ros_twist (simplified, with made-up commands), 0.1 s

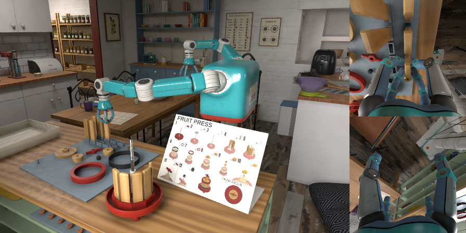R 394 -281 318, 0 0 -100, 0 100 0, 126, tips 0 -73 123, 72 0 123, 0 72 123, -72 0 123. L 609 399 138, 0 0 -100, 64 -77 0, 14, tips 0 14 122, 14 0 122, 0 -14 122, -15 0 122. Base. Camera -384 1484 632, 43 -85 -31, -89 -45 0

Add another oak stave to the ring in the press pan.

right_twist: {linear: {x: 0.000, y: 0.000, z: 0.000}, angular: {x: 0.00, y: 0.00, z: 0.00}}
right_gripper: {position: 0.126}
right_thumb: {thumb_x: 0.000, thumb_y: 0.000, thumb_z: 0.000}
right_index: {index_x: 0.000, index_y: 0.000, index_z: 0.000}
right_middle: {middle_x: 0.000, middle_y: 0.000, middle_z: 0.000}
right_ring: {ring_x: 0.000, ring_y: 0.000, ring_z: 0.000}
left_twist: {linear: {x: -0.003, y: -0.001, z: 0.019}, angular: {x: 0.00, y: 0.00, z: 0.00}}
left_gripper: {position: 0.000}
left_thumb: {thumb_x: 0.000, thumb_y: 0.000, thumb_z: 0.000}
left_index: {index_x: 0.000, index_y: 0.000, index_z: 0.000}
left_middle: {middle_x: 0.000, middle_y: 0.000, middle_z: 0.000}
left_ring: {ring_x: 0.000, ring_y: 0.000, ring_z: 0.000}
cmd_vel: {linear: {x: 0.000, y: 0.000}, angular: {z: 0.00}}
